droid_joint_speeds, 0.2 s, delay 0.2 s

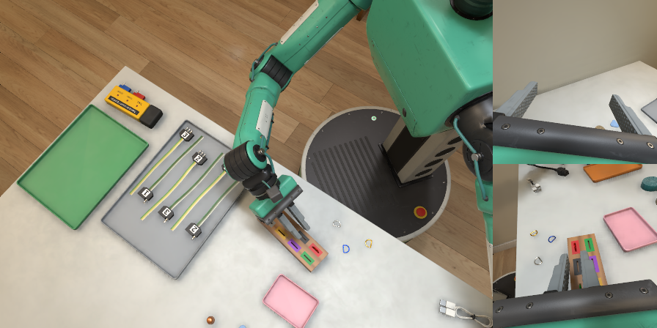R joints 45 -3 -52 92 -101 80 -45, 443 234 69, -37 74 -56, 90 44 0, 18. L joints 9 58 54 123 -114 88 1, 449 601 385, 95 10 -30, 6 -99 -12, 110. Torso joints 519. Camera 575 398 985, -6 -36 -93, -95 30 -5

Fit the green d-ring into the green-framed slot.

[-0.05, 0.06, 0.00, -0.02, 0.01, -0.02, -0.09, 0.84, 0.00, 0.00, 0.00, 0.00, 0.00, 0.00, 0.00, 0.00, 0.002]
